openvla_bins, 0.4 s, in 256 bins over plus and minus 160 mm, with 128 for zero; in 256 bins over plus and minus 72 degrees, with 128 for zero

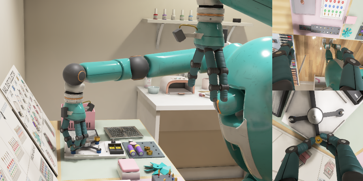R -208 178 1234, -6 97 22, 77 18 -61, 10, tips 0 -14 144, 12 13 146, -12 13 146. L 154 -7 851, -4 98 21, -25 -22 94, 126, tips 0 75 145, 12 -74 147, -12 -74 147. Base. Camera 481, 4 -98 -21

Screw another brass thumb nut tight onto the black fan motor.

129 128 128 124 206 145 0 128 128 128 128 128 128 128 128 128 128 128 128 128 128 128 255 128 128 128 128 128 128 128 128 128 128 128 128
